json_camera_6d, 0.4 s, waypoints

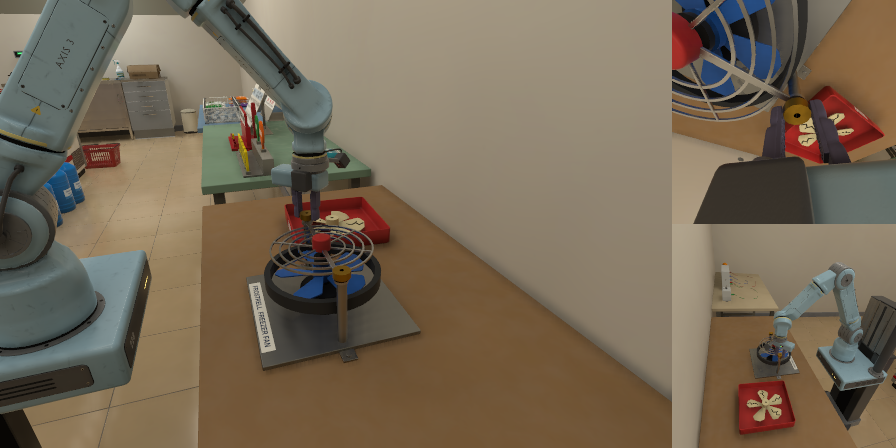R -45 -21 740, 2 91 42, -89 -18 42, 26. Base. Camera 429, -2 -91 -41
{"arm": {"position": [-0.045, -0.021, 0.740], "rotation": [-0.458, 0.380, -0.803, -0.889, -0.177, 0.423], "gripper": 0.026}, "base": [0.000, 0.000, 0.000]}

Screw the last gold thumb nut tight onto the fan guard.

{"arm": {"position": [-0.050, -0.018, 0.736], "rotation": [-0.858, 0.226, -0.462, -0.514, -0.351, 0.783], "gripper": 0.041}, "base": [0.000, 0.000, 0.000]}
